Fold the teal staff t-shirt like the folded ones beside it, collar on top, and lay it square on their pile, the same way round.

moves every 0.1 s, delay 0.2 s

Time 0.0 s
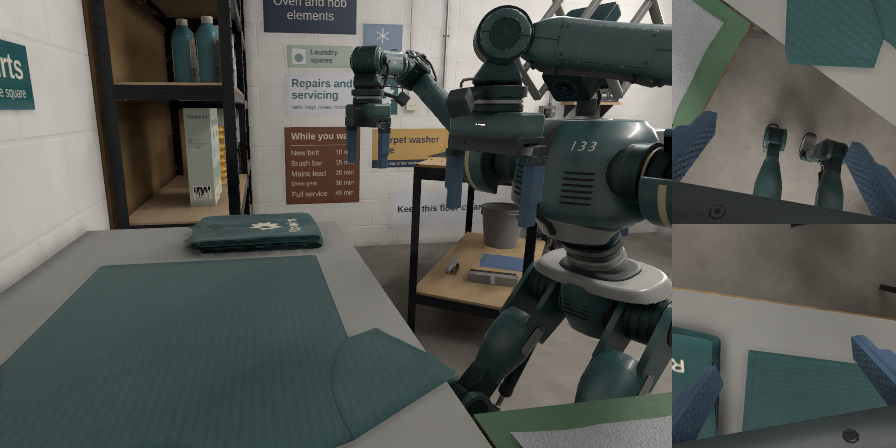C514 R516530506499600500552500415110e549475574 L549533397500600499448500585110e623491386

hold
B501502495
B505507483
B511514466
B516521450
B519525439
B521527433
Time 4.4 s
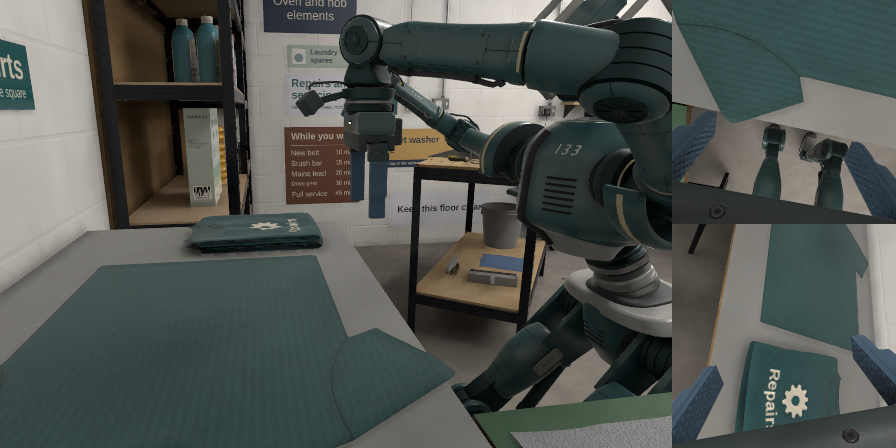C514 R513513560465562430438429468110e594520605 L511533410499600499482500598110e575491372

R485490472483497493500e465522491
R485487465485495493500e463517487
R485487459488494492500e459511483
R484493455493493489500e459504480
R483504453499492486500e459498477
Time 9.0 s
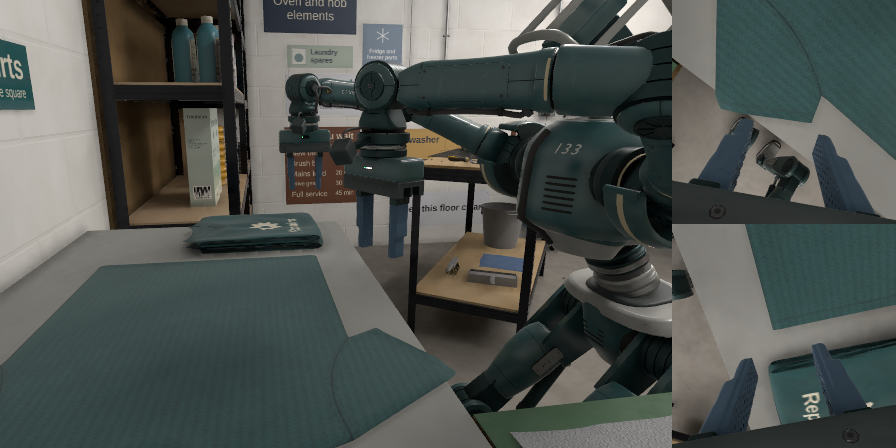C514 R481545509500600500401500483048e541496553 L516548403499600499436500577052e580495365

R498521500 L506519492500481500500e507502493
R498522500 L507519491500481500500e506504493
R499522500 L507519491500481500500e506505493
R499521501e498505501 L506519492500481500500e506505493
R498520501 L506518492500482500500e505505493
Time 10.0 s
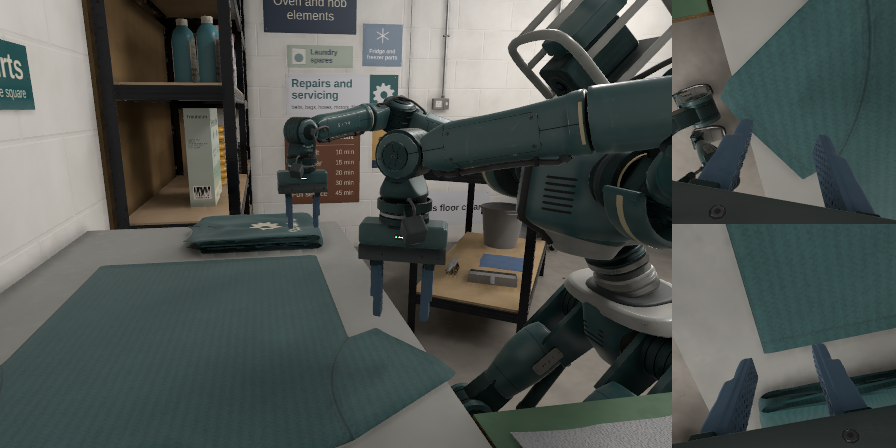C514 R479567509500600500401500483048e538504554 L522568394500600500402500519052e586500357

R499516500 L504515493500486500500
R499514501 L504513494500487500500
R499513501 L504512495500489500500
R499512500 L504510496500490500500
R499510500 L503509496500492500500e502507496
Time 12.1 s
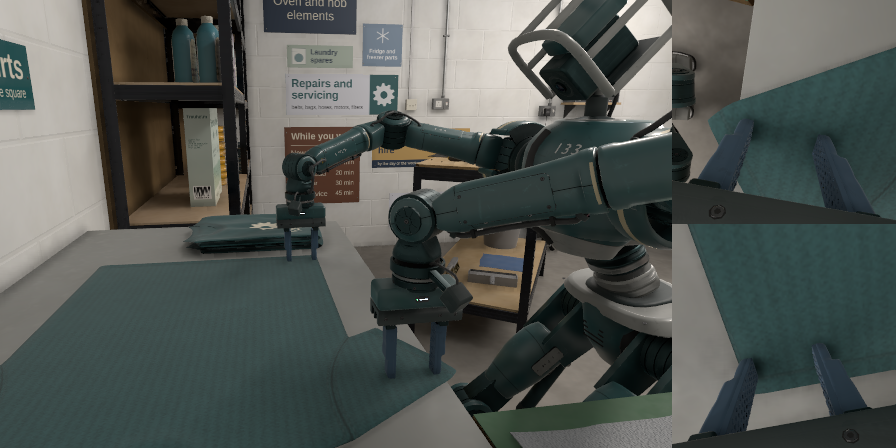C514 R478586509500600500401500483048e535513554 L526586389500600500401500483052e588510352

hold
hold
R500503500500500499490 L500504500500500499490
R500503500500500499490 L500503500500500499490
R500503500500500500490 L500503500500500499490
R501503500501499500490 L501503500500500500490
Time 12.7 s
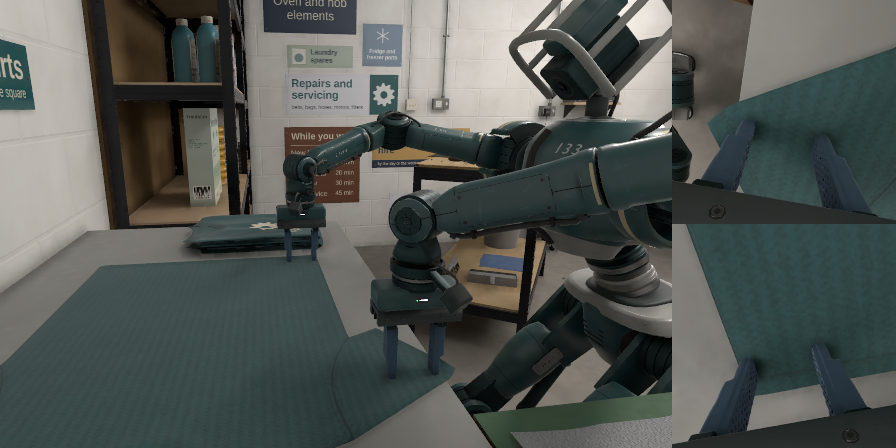C514 R478587509499600500401499483043e535514554 L525587390499600500401499483045e587510352

R501503500501499499490 L501503500500500500490
R500503500500500499490 L501503499500500499490
R500503500500500499490 L501503499500500499490
R501503501500500499490 L501503500500500499490
R501503501500500499491 L501503500500500499490
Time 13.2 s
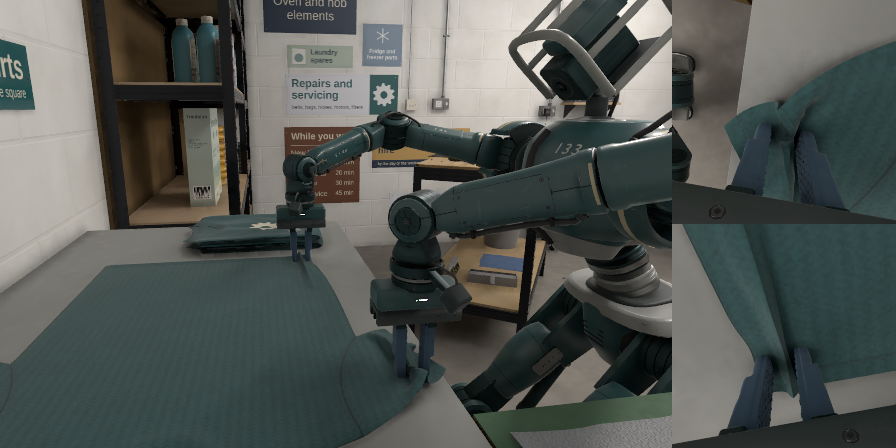C514 R478587509499600500402499483018e535514554 L525586390499600500401499483020e587510352

R501503500500500499495 L501503500500500500493
R500503500500500500495 L501503500500500500495
L501503499
hold
hold
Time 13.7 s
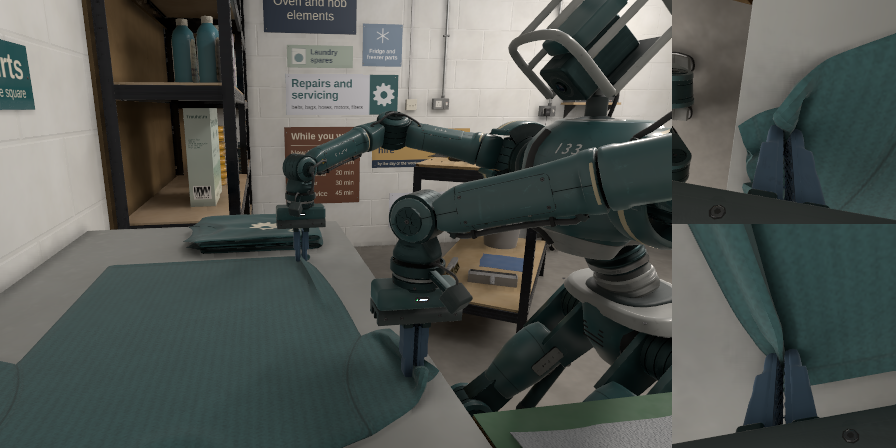C514 R478587509499600500402499483004e535514554 L525586390499600500401499483004e587510352

R505499501501500499490 L505495500
R510495502 L510488501
R514493503 L513484502
R516494503 L514484503
R517495503 L515484502
R518495503 L516484503
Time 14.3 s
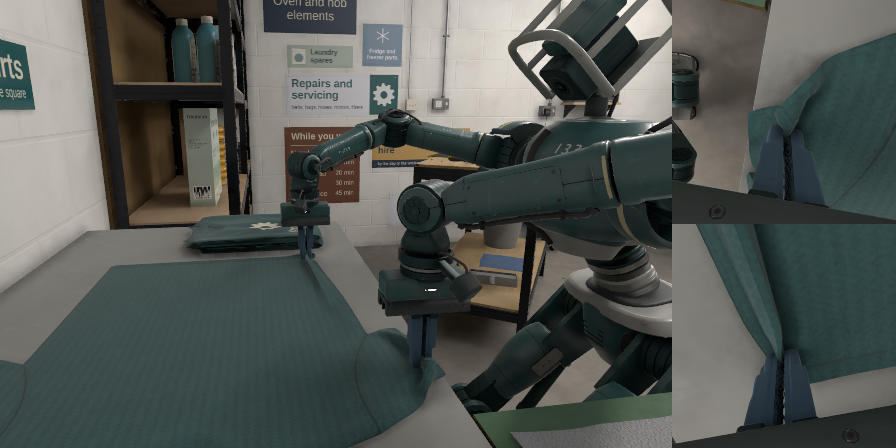C514 R481585510499600501402499483004e537512556 L529582390499600500401499483004e591509351

R520495504e509491513 L517485503
R520495504e510491513 L518486503e514494496
R522496504e510493514 L520488503
R523497504 L521491503501500499500
R523498504 L522496504
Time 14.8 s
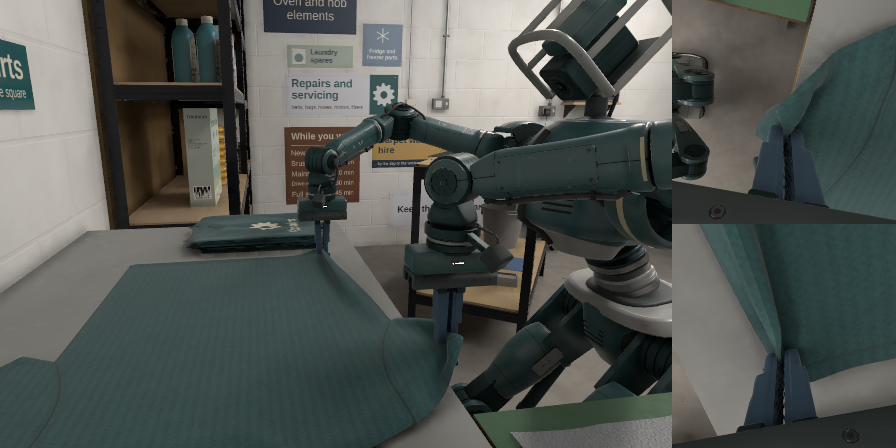C514 R491582512499600500402499482004e541508564 L538574392499600500401499483004e598506348

R523500504 L523499504
R523500504 L523500504
R523500504 L523499504
R521500504 L521500503e513512493
R520500504 L520500503
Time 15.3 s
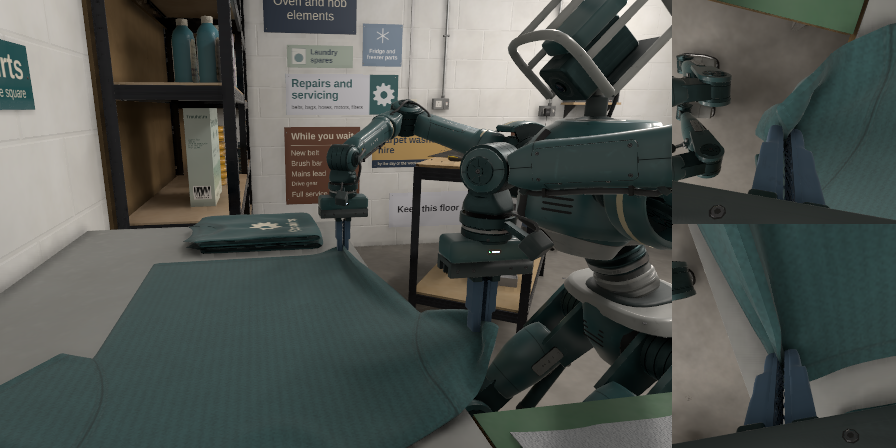C514 R505582514500600500402500482004e547506573 L551572394500600500401500483004e608508344

R518500503 L519500502
R516500503 L517500503
R514500503 L514500503
R512500502500501500500 L511500502
R507500501 L507500501
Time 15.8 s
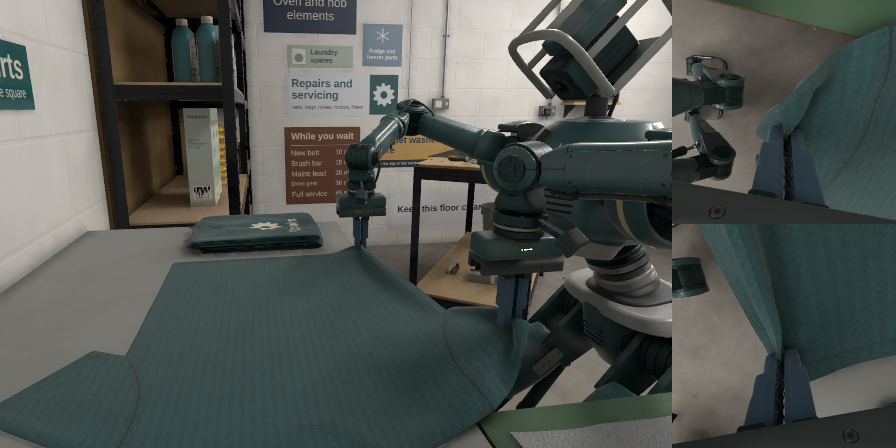C514 R514582515500600500402500482004e551506577 L560572395500600500401500483004e613513342

R502500501500500500500
hold
hold
hold
hold
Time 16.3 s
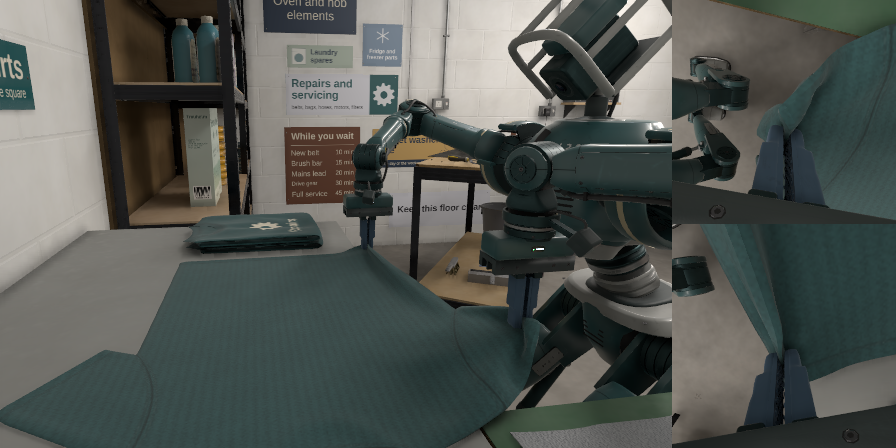C514 R518582516500600500401500483004e552506579 L563572396500600500401500483004e615514341

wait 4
R498498499 L496493499
R496495499500500499500 L491485498
R495493499500500498500 L488481498
R496493499500500497500 L487481498
R495493499501500497500 L484481498
R494493499501500497500 L482480497500500499500
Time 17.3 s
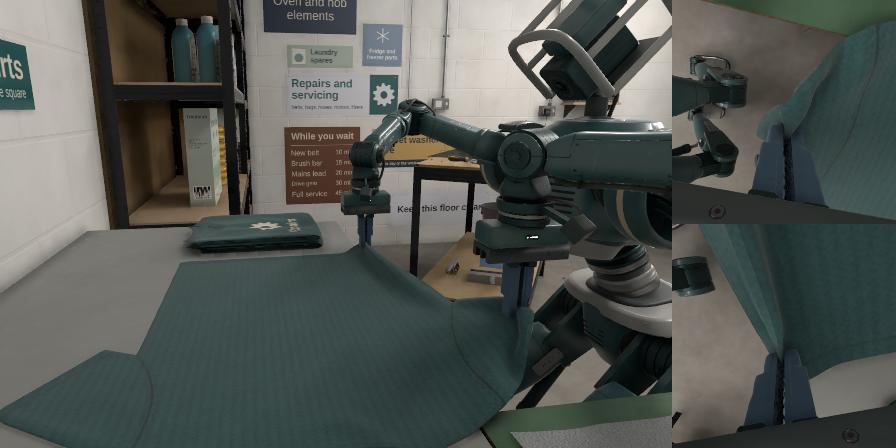C514 R516580516501600500402501483004e551506578 L560567395500600500401500483004e613512342

R493493499501500497500 L480480496e488485508
R492493499501500497500 L477481496
R491493499501500497500 L474482496
R490493499500500496500 L472484495500500499500
R490494498500500496500 L470487495
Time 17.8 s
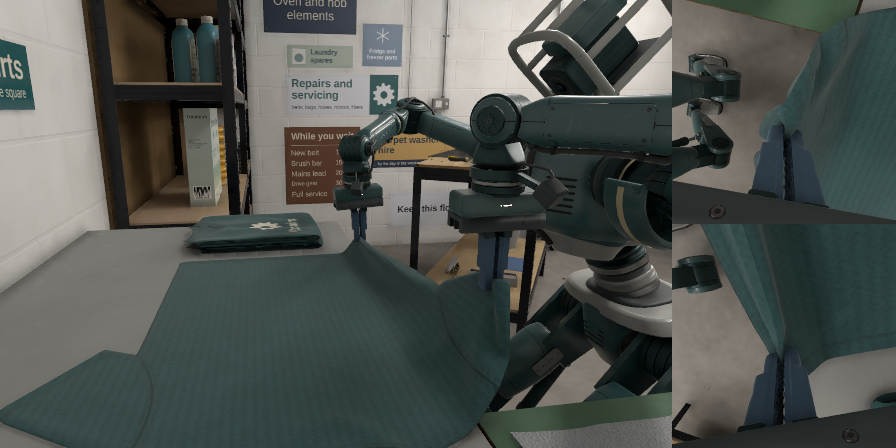C514 R513576515507600502402507483004e549505575 L550556394501600500401501483004e607505345

R489495498501500497500 L468489495
R488496498501501497500 L465492494
R487497498501500496500 L464494494500500500500e477492515
R487499498500500496500 L464498494500500499500e475493517
R487500497500500496500 L464501493
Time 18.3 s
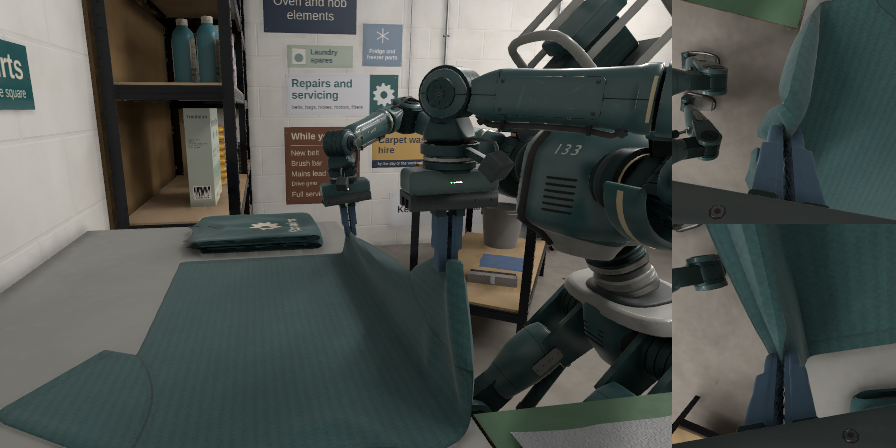C514 R507573514513599503402513483004e546505570 L533549391502600501401503483004e596500351

R487501497501500496500 L464506493
R487502498501500496500 L464509494
R487503498501500496500 L465512494499500500500
R488505498501500496500 L467515495
R488506498501500496500 L469518495500500499500
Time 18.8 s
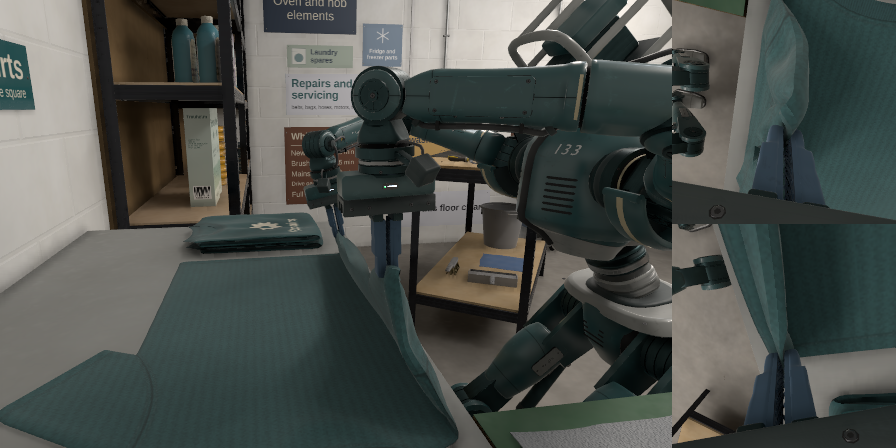C514 R499573513521598504404522483004e540507561 L512551387504600501402504483004e579501362

R489507498500500496500 L472520495
R491507498500500497500 L475522496
R492508499501500497500 L477524496
R492508499501500497500 L481525496
R493508499501500497500 L483525497500500500500
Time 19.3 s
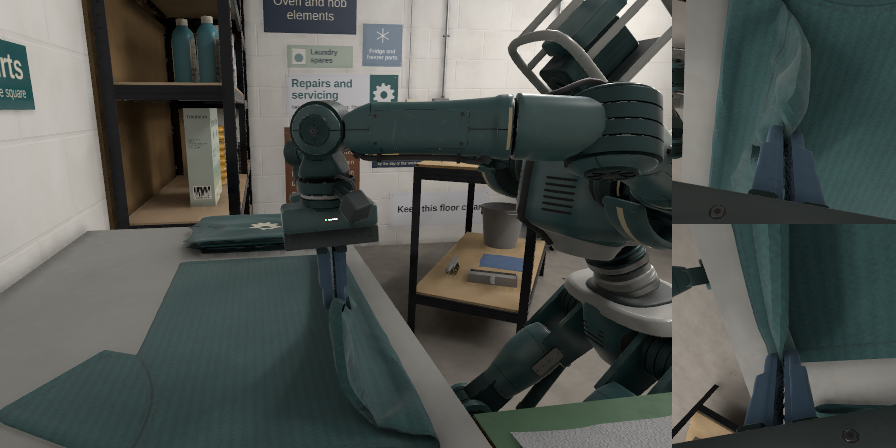C514 R494576512528596505405528483004e536510554 L498560385505600501402506483004e569507370

R495508499500500497500 L486524497
R496509499500500497500 L489524498499500499500
R496508499501500497500 L491524498
R497507499501500497500 L493523499
R498507499 L495520499
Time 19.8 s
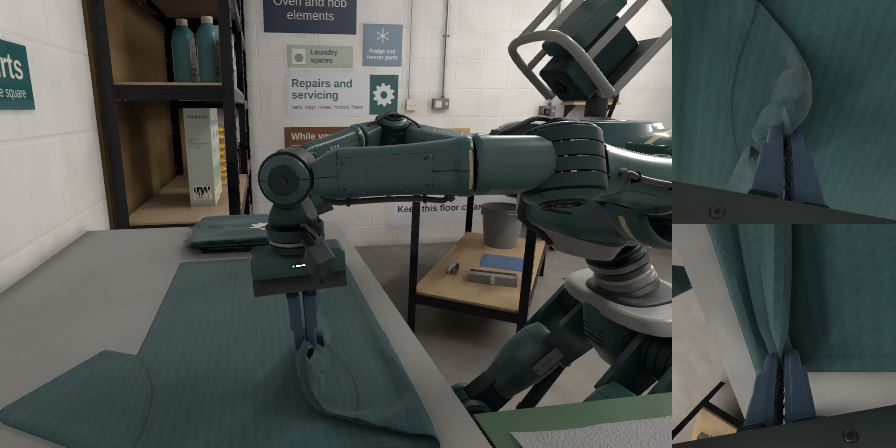C514 R490580511533594506407533484004e533515548 L489574383506600501402506483004e561516377

R499507500500500498500 L497517499
R499504500 L498511500
hold
hold
hold
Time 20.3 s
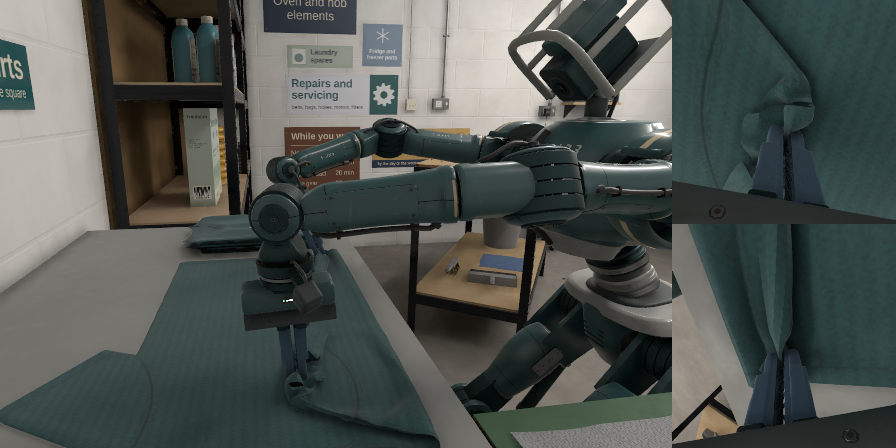C514 R489584511537593506409537484004e532518545 L487583383507600501402507483004e558522380

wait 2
R500500501500500500540 L500500500500500500540
R500500500500500500540 L500500500500500500540
R500500500500500500539 L500500500500500500540
L500500500500500500536
hold
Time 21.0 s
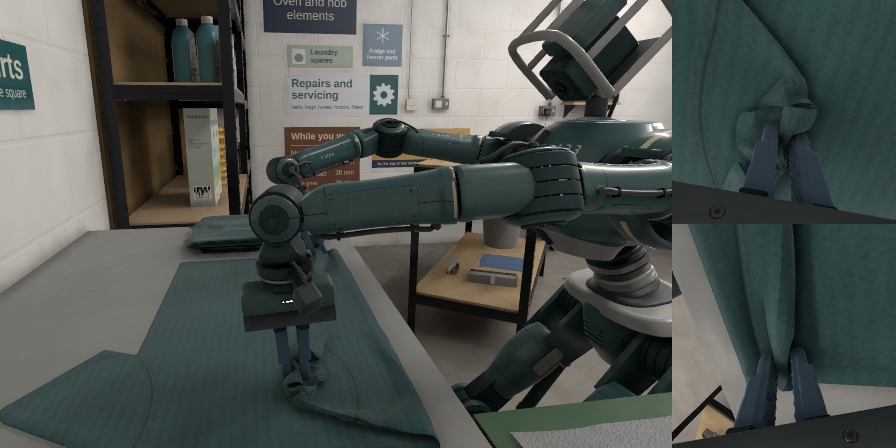C514 R489584511536593506408537484018e532518545 L487583383506600501402506483016e558522380

hold
hold
hold
R498501500500500501500 L499500500
R496500499500500503500 L496500499500500502500
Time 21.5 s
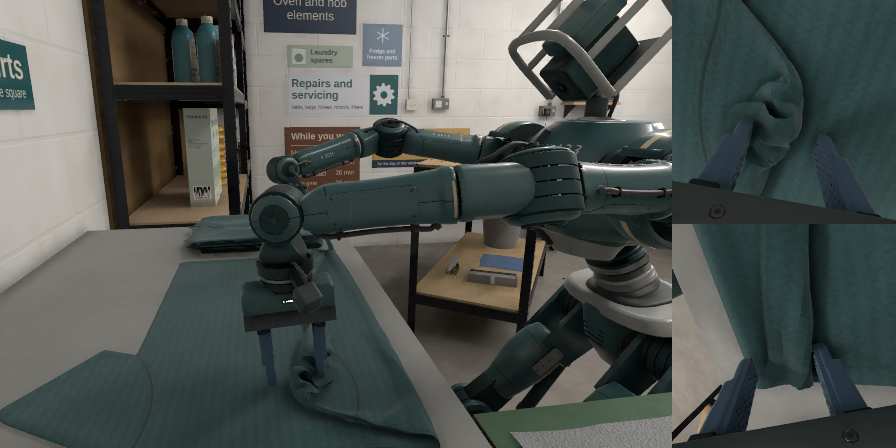C514 R489584511536593506408537484048e532518545 L487583383506600501402506483052e558522380

R494500499499500505500 L494501499500500504500
R493499499499500506500 L493500498499500505500
R493498499499500506500 L493500499499500505500
R493498499499500506500 L493500499499500505500
R494499499499500506500 L493500499499500505500
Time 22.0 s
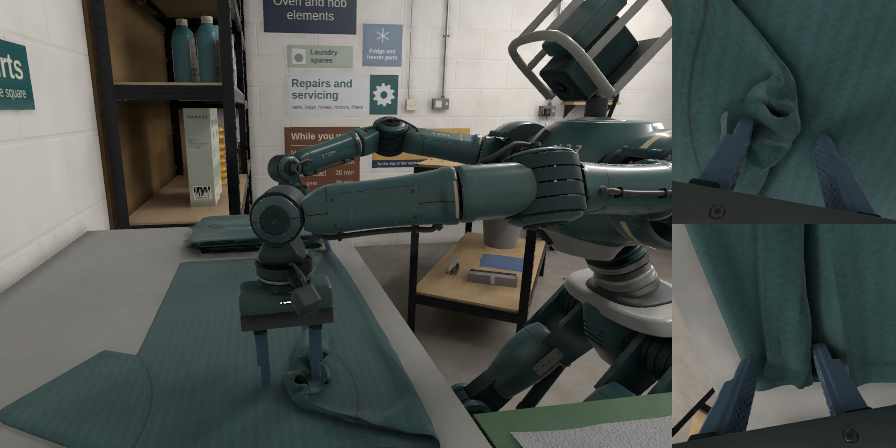C514 R487583511530595506406531484048e532517546 L485583382502600500401502483052e559522380

R494499499499500506500 L493500499500500505500
R495499499499500505500 L495500499500500504500
hold
hold
hold
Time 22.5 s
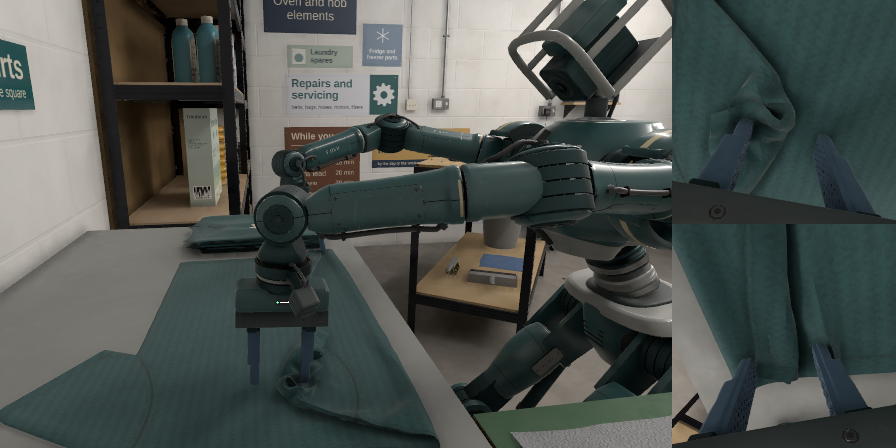C514 R484583510520598504404521483048e533515549 L481583382493600499402493483052e560521378

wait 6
R494501499500500503500e500497498 L494500499499500503500e499497502
R489501498499500505500e501496498 L487500498499500507500
R488501498499500506500 L485498498499500509500
R488502498499500507500 L486498497499500509500
R488503498499500507500 L485497497498500509500
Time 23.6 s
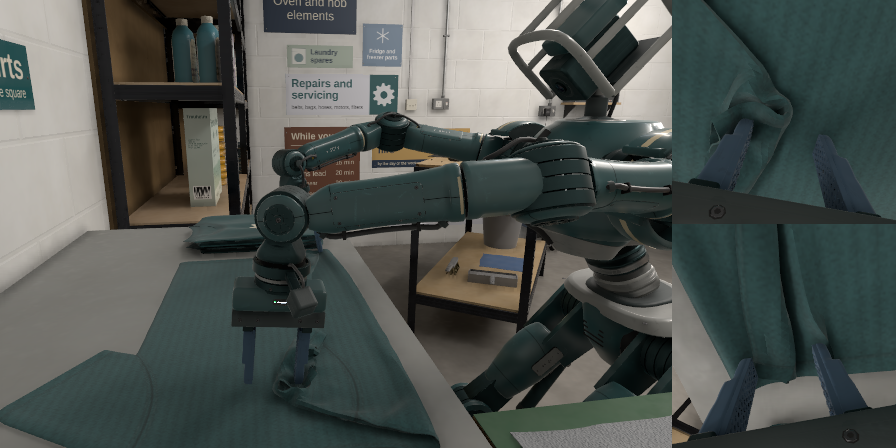C514 R481583510516599503403516483048e533514548 L478583381488599498402488484052e560520378

R488503498499500507500 L485497498498500508500
R488503498499500507500 L485497498499500508500
R488502498499500506500 L485498497499500509500
R488501498499500506500 L485498497498500509500
R488500498499500507500 L485498498498500509500
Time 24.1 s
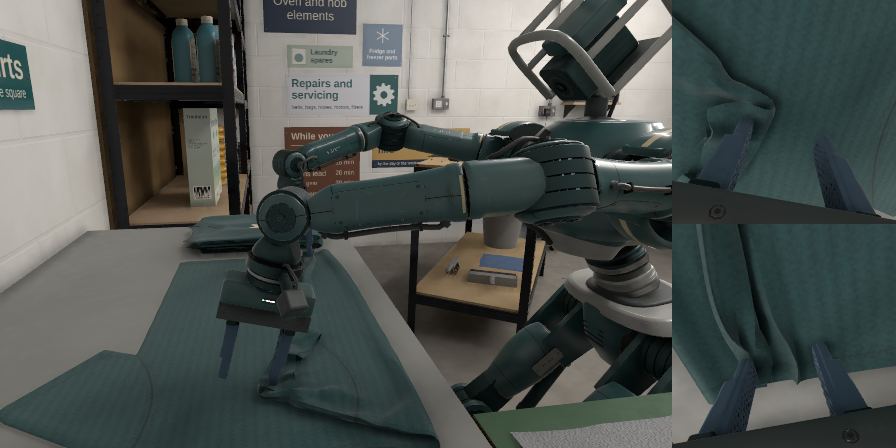C514 R475584509504600501402504483048e534514548 L471582380473596496405472484052e560520377

R488499498498500507500 L485498498499500509500
R488498498498500507500 L486499497499500509500
R488498498499500507500 L485498497499500509500
R489496498499500506500 L486496498499500508500
R491488497499500505500 L491489499499500505500
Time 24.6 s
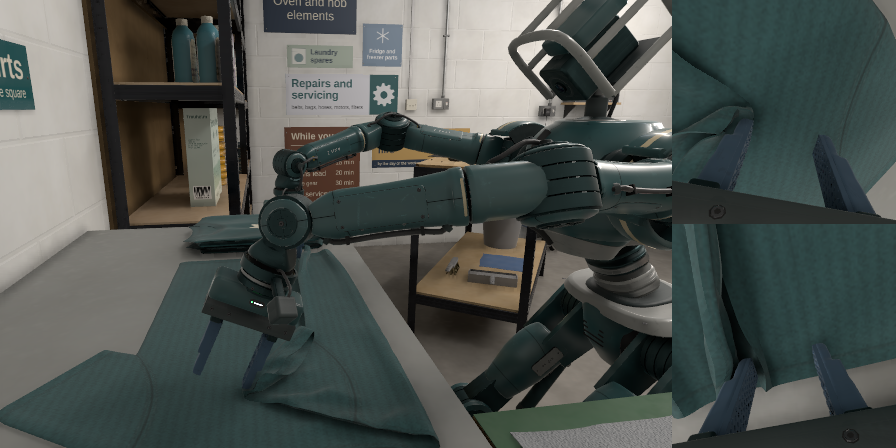C514 R468584508492600499402492483048e534514549 L463581379457590493411457485052e561521376

R493479496499500504500 L498481500
R494469495500500504500 L502472500
R494463494500500505500 L502468500
R494461493499500505500 L502466500
R494463494499500505500 L502467500
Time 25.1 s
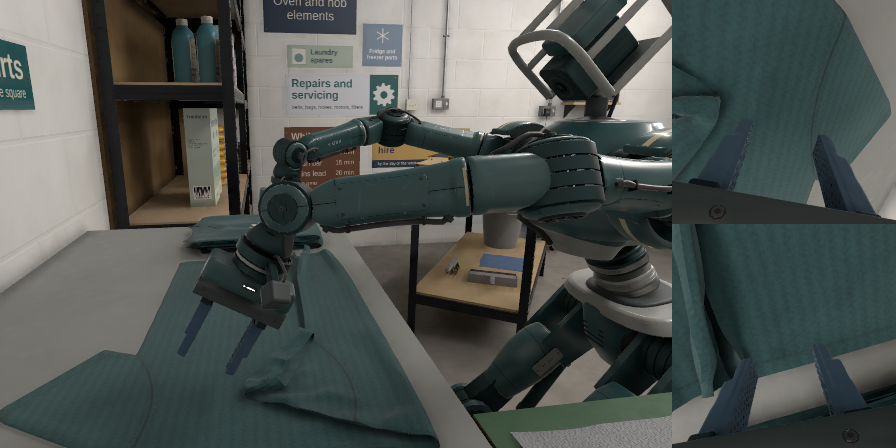C514 R464575506483598497403482483048e534511549 L459573378451587492415450486052e561518376

R494467495499500504500 L502471501
R495473495500500503500 L501476501
R497486497500500502500 L501487500
hold
L500500500
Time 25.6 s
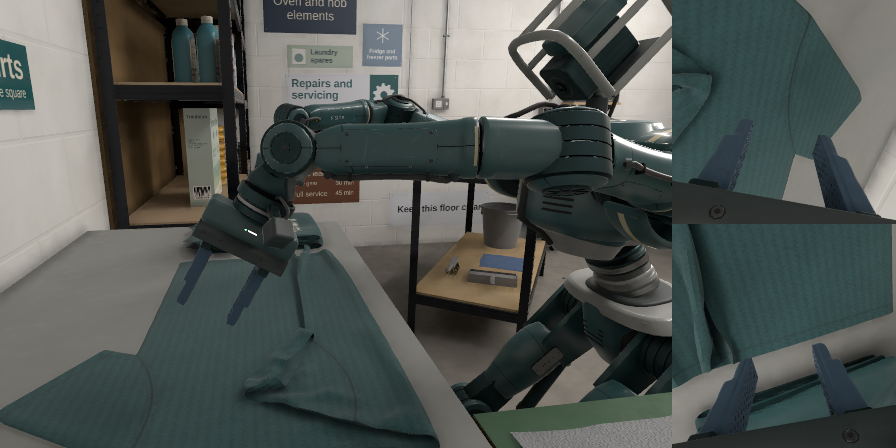C514 R461557503475597496405474483048e536503547 L460557378451587492415450486052e563511376

hold
hold
R500500500 B507500496
B518502490
B532503482
B544504476
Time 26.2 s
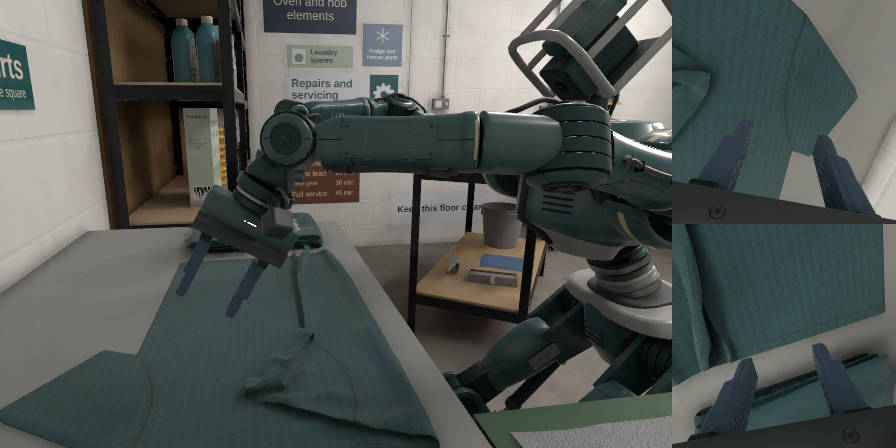C514 R460555503474596496405473484048e536503547 L460555379450587492415450486052e562510377

B553504470
B559505467
B563505464
B564505464
B561505466
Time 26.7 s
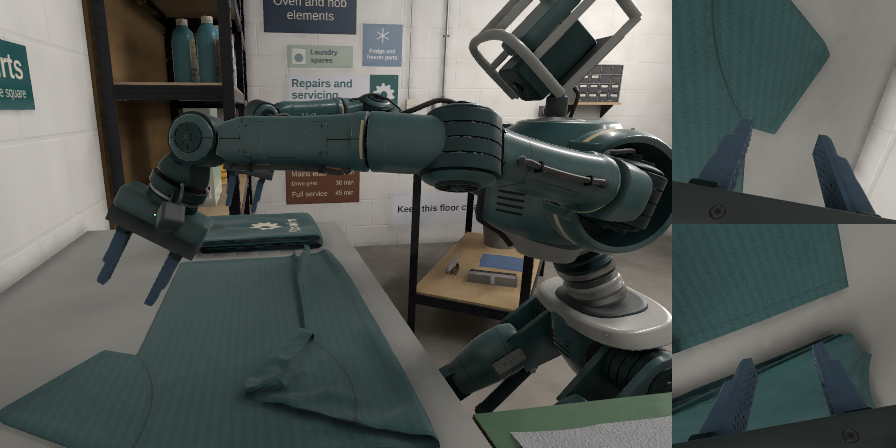C514 R440555513473596498404473493048e520503550 L428555389450587497414450494052e530510378

B555504469
B547504473
B536503479
R501499500 B524502486
B511501494
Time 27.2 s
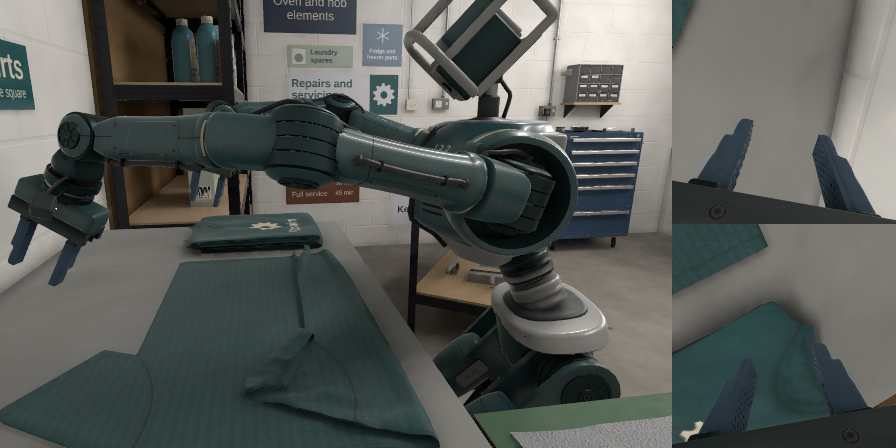C514 R415556529474596502404474505048e499503556 L388556408450587503413450504052e488511384

hold
hold
hold
hold
hold
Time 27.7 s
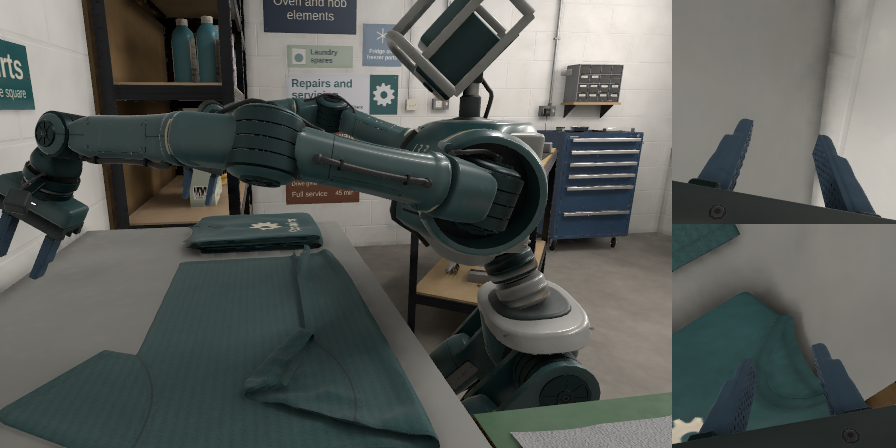C514 R411555533474596502404473507048e495503558 L381555412450587504414450507052e479510386

hold
R501504491500498498486 L504504494500499498482
R503508481500496495500 L509508487500498495500
R504511472500494493500 L513512481500497493500
R505512468500493492500 L515513478500496492500
R506514465500492492500 L516514475501496491500
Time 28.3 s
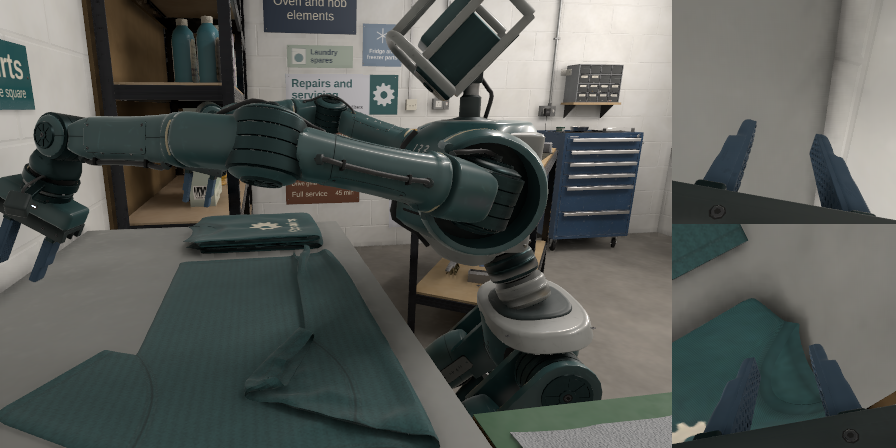C514 R412558527478598501402478503035e492504553 L383558409454589503411454505038e480511383

R506514464500492491500 L518516473501495490500
R505514464500492491500 L519518471500495489500
R505513466500493492500 L520518470500495489500
R505511471500494493500 L520518469500495489500
R504510478500495495500 L520517469500495489500
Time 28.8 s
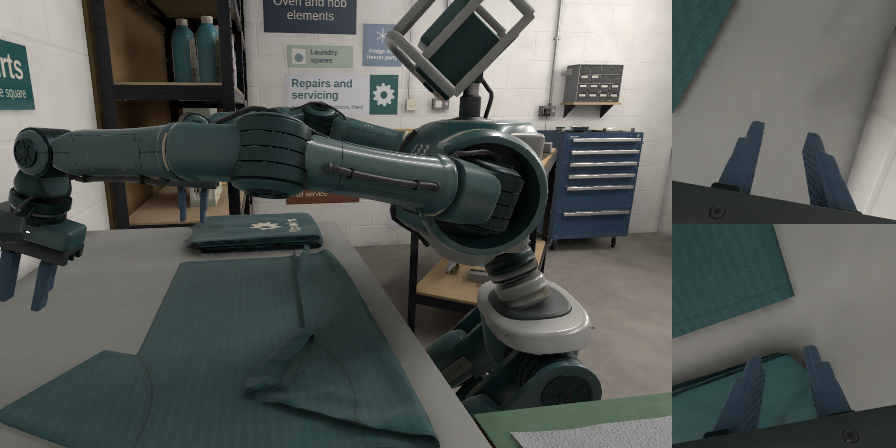C514 R414564511492600500401492490034e487509541 L391565396468595501405468497034e482513377

R502512486500497497500 L520517471501495489500
R501515494 L519516473501495489500
R500519498 L517515475500496490500
R500522499 L516514477500496491500
R500520499 L513511480500497493500
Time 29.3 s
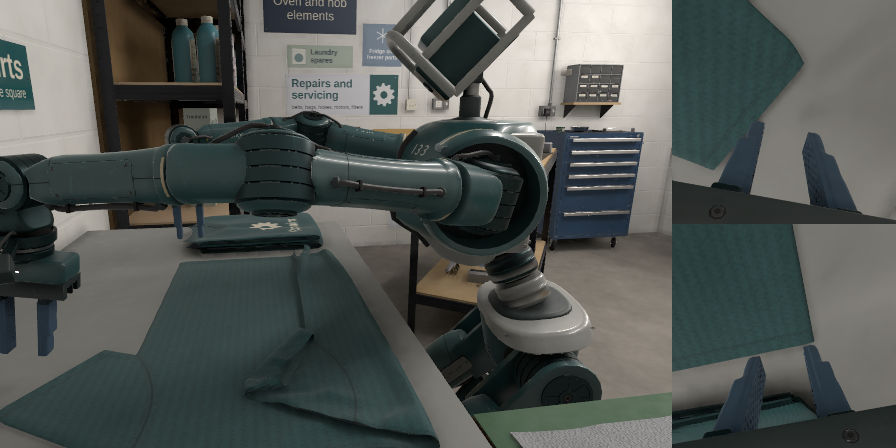C514 R416571501500600500401500483034e484514532 L402574380488599500401488488034e484517372

R500516499 L510509484500497494500
R500510499 L506505491
hold
hold
hold
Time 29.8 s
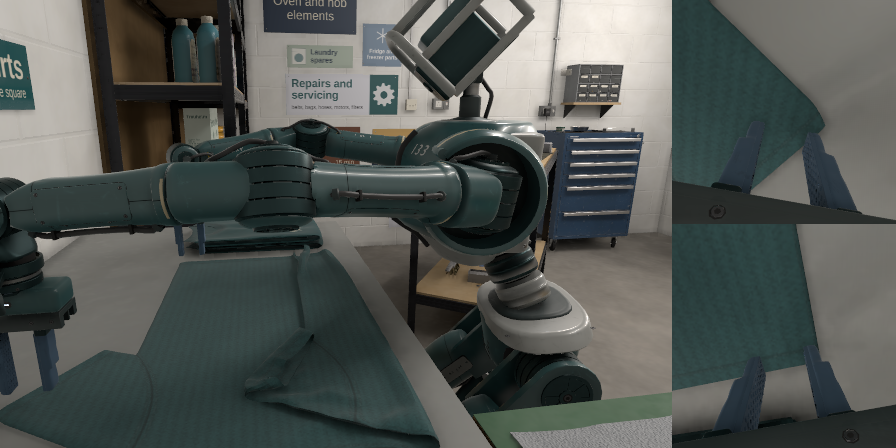C514 R416580500500600500401500483034e483518532 L408580371500600500401500483034e484521371

R500503500 L500503500
R500506500 L500506499
R500509501 L500509499
R500510501 L499510500
R500510501 L499510500
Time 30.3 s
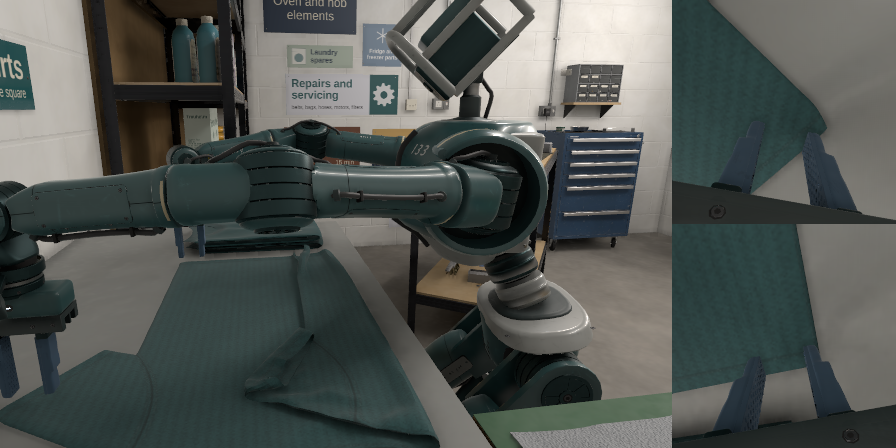C514 R416581500500600500401500483034e483519532 L409581371500600500401500483034e484521371

R500510501 L500510500
R500508500 L500509500
R500507500 L500507499
hold
hold
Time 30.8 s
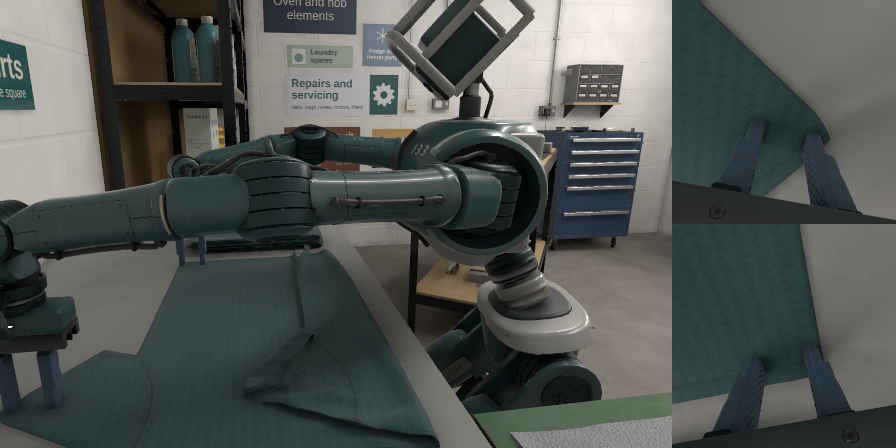C514 R416586500500600500401500483034e483522532 L408586371500600500402500483034e483524371

R500503500500500500490 L502504500499500499490
R500503500500500500490 L505503501499500499490
R500503500500500499490 L507503501500500499490
R500503500500500499490 L507503500500500500490
R500503500500500500490 L505503500500500500490
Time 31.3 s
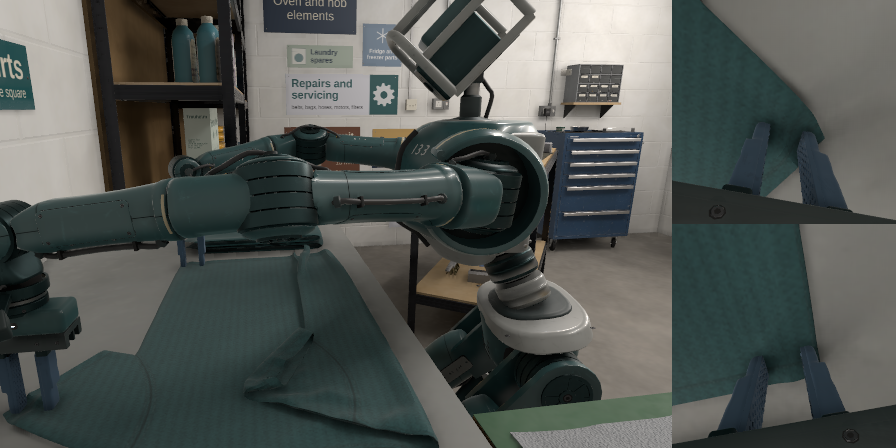C514 R416586500499600500401499483025e483522532 L409586371500600500402500483024e484524370

R500503500500500500492 L503503499500500499493
R500503500500500500493 L501503500500500499495
L501503500
R500503500500500500495
hold
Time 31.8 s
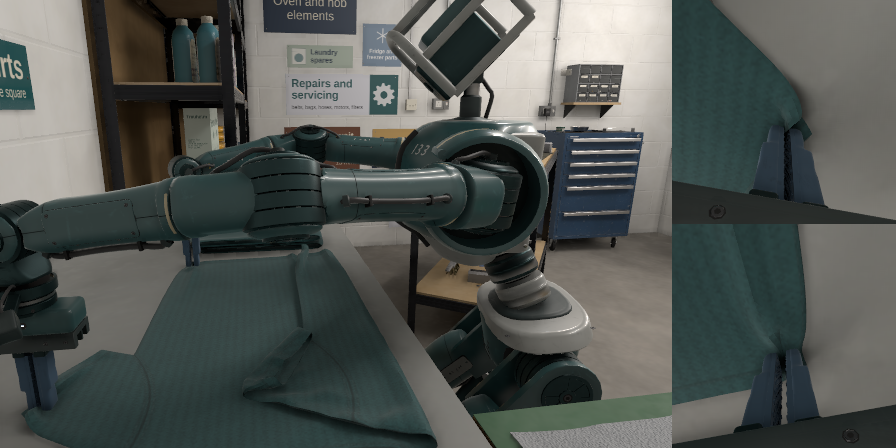C514 R416586500500600500401500483006e483522532 L411586371499600500402500483003e486523367

hold
hold
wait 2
R500498501 L501493500
R501493501500500501500 L502482500
R501490501500500502500 L503475500
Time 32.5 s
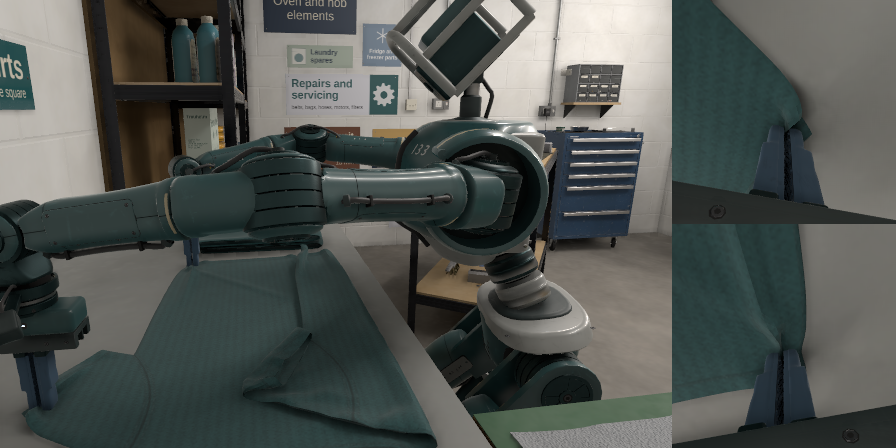C514 R416586500500600500401499483003e483522532 L411586371500600500401500483003e486522367

R502489500500500503500 L506473501
R502489500500500503500e504487509 L508473501500500499500e507483495
R503490501499500503500e504486510 L510472502
R505489502499500503500e504488512 L513471502
R506489502499500503500 L517471502
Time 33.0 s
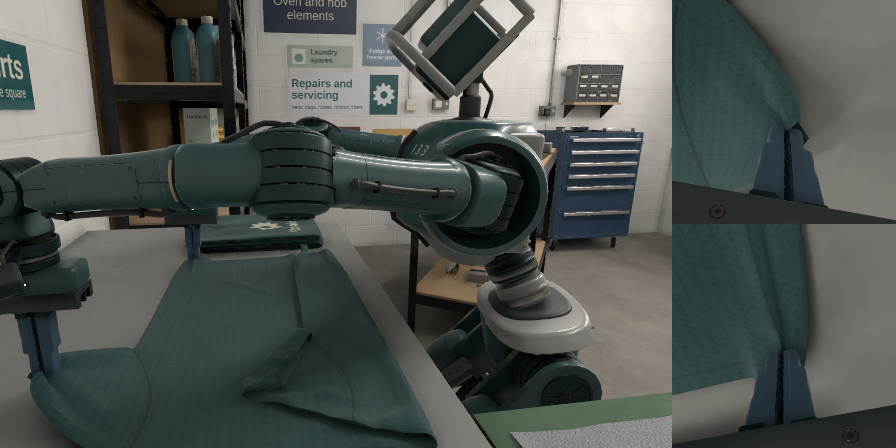C514 R417581500495600499402495483003e484517536 L414573372500600500401500483003e489516365

R507489501500500503500 L520471503
R508490501500500504500 L523472504
R510490502499500504500 L527474505
R511490502499500504500 L530475506501500499500
R511491502499500504500 L533477506
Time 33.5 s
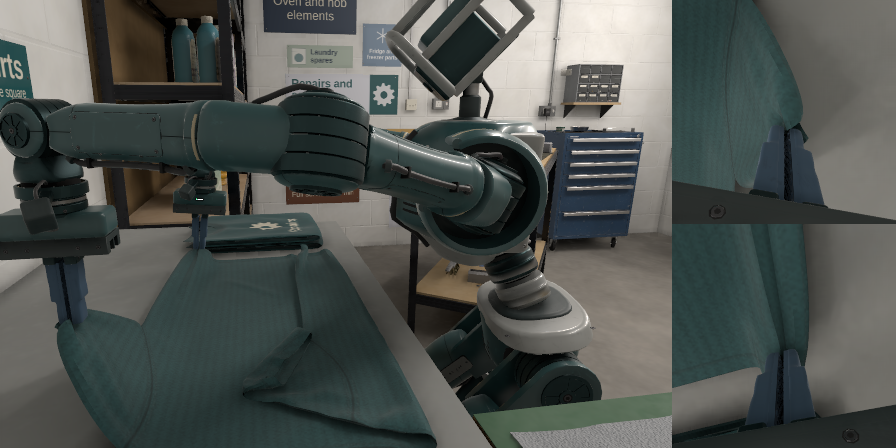C514 R421576501489599498402489483003e487511543 L425557373500600500401500483003e497508358

R512493502500500504500 L535481506
R514494503499500504500 L538485506e525497482
R515495503499500504500 L540488507500500499500e525499483
R515496503499500504500 L541492507e525504483
R514498502500500504500 L541497507e525508483
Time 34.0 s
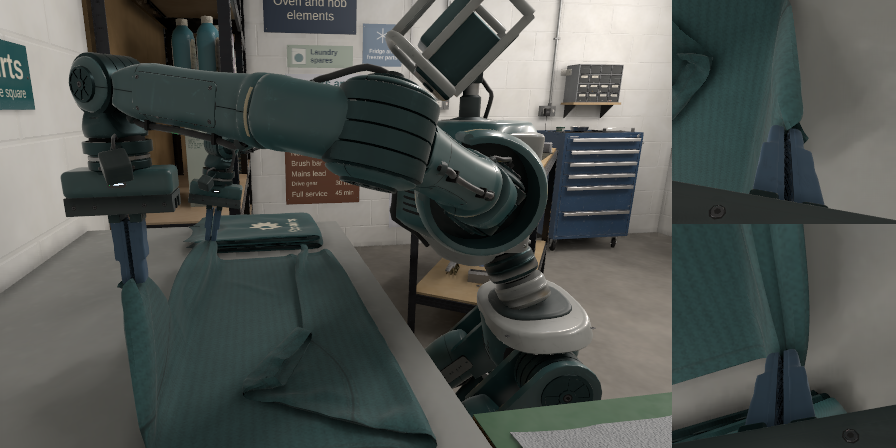C514 R428572502481598496403481483002e492505552 L443547377501600500402501483003e510505348

R514500503500500504500 L541502507
R515501503499500504500 L541506507501500498500
R514502503499500504500 L539510507
R513503502499500504500 L538513506
R513505502500500504500 L536517506
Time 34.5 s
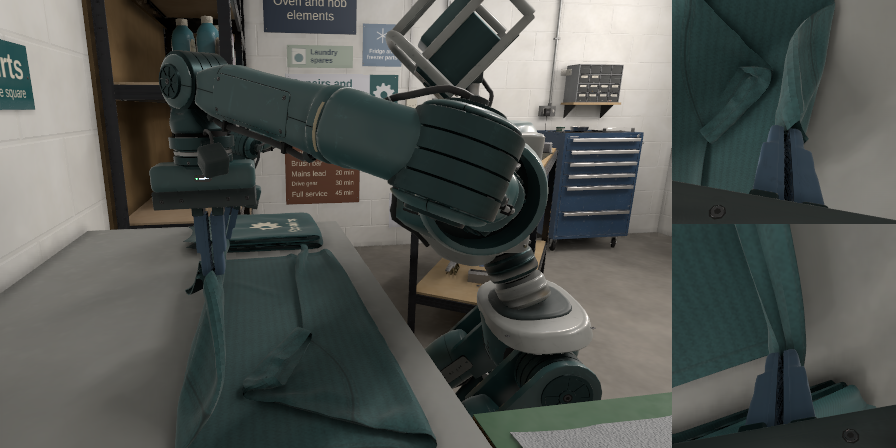C514 R436571504474596495405474483002e497502560 L465547380502600500402502483003e523510339

R512507502500500504500e507496508 L533520506
R511508502500500504500e507496507 L530523505
R510507502499500503500 L527524504
R509508502499500503500 L523526504500500499500
R507508502499500503500 L520526504
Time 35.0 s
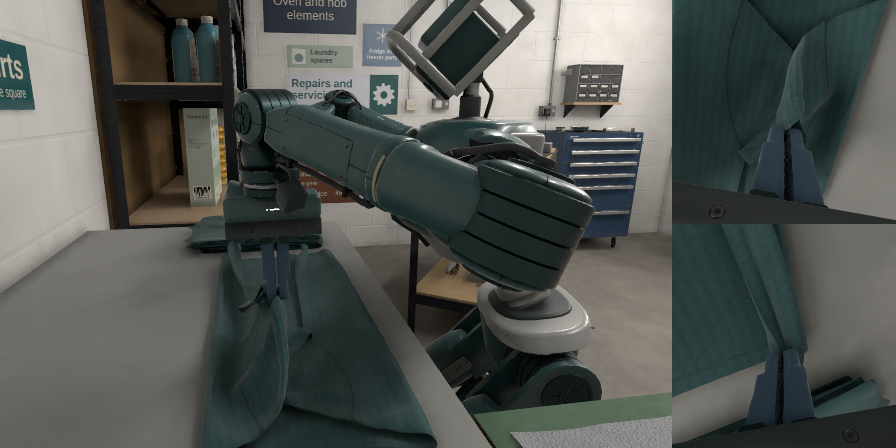C514 R442575505467594494407466484002e501500565 L483558383502600500402502483003e534521333

R506509501500500503500 L517526503
R506509501500500503500 L514526502500500499500
R505509500499500503500 L511525502
R504509500499500503500 L509524501
R503508501500500503500 L507523501
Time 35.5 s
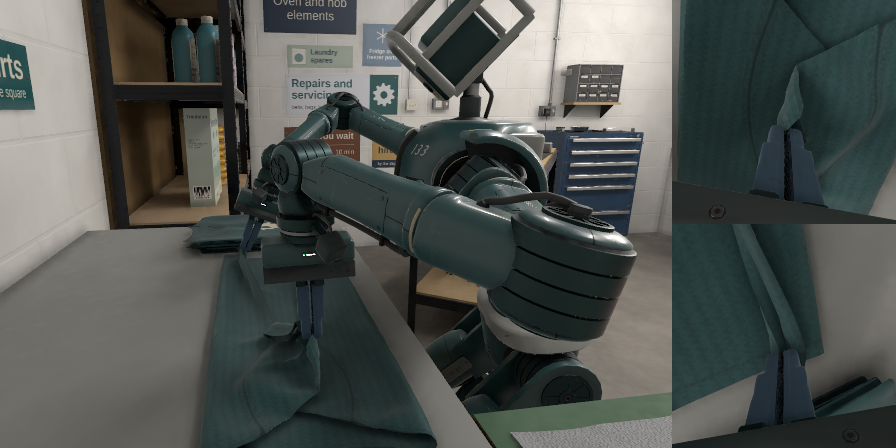C514 R446579505462592493409461484002e503501568 L492572385503600500402503483003e542530332

R502506501500500502500 L505520501
R501504500 L502512500
L501504500
hold
hold
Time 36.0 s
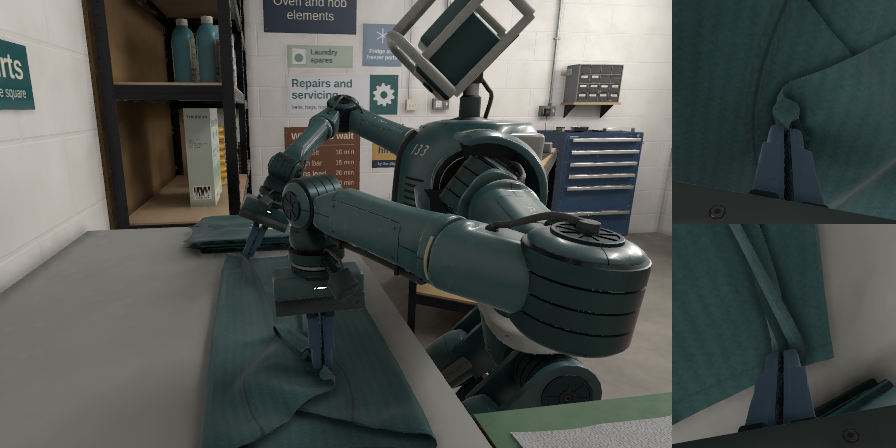C514 R447582506459591493411458484002e503503569 L495582386503600501402503483003e546533331

hold
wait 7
R500500500500500500532 L500500500500500500531
hold
hold
hold
